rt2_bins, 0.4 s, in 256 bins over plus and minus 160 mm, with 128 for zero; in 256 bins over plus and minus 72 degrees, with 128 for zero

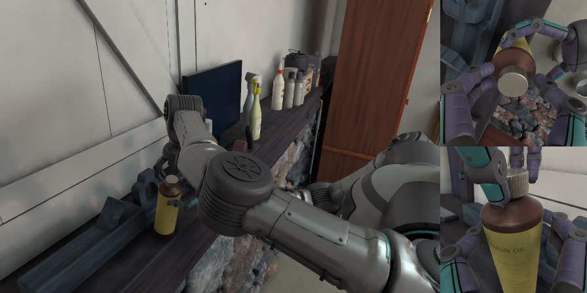R 476 50 136, 76 64 11, 61 -76 22, 43, tips 0 -27 96, 8 26 96, -8 26 96. L 469 52 176, 27 -7 -96, -91 -34 -23, 35, tips 0 23 96, 8 -22 97, -8 -23 97. Camera 120 489 509, 43 -80 -42, -88 -47 1

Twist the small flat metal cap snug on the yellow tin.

0 128 128 128 128 128 128 170 128 128 128 128 128 128 128 128 128 127 131 128 123 130 148 151 128 128 128 128 128 128 128 128 128
